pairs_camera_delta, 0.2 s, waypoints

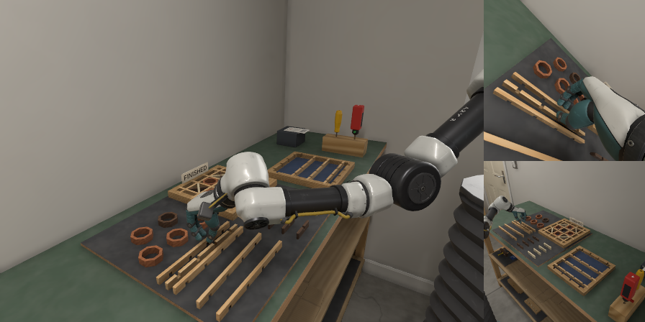R -86 174 665, 0 87 49, -84 -27 48, 10, tips 15 34 124, 24 59 126, 7 60 125, -10 40 66, -21 39 60. Base. Camera 469, -2 -93 -36

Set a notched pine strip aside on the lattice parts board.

position x=+2 y=+1 z=+0 rotation rx=-0.2 ry=-0.2 rz=+0.5 thumb thumb_x=+0 thumb_y=+0 thumb_z=+0 index index_x=+0 index_y=+0 index_z=+0 middle middle_x=+0 middle_y=+0 middle_z=+0 ring ring_x=+0 ring_y=-1 ring_z=+0 little little_x=-1 little_y=+0 little_z=+0 | base forward=+0 left=+0 turn_left=+0.0
